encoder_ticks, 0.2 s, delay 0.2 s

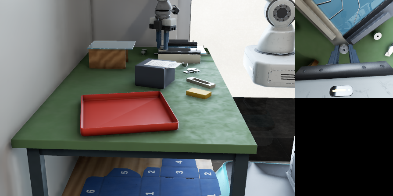R joints 6 27 116 0 37 -64, 527 -46 74, 0 0 -100, -85 53 0, 24. Torso joints 484. Base. Camera 428 1509 402, 10 -93 -34, -99 -11 0
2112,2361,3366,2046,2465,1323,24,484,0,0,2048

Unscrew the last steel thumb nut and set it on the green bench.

2112,2361,3362,2047,2476,689,17,485,0,0,2048
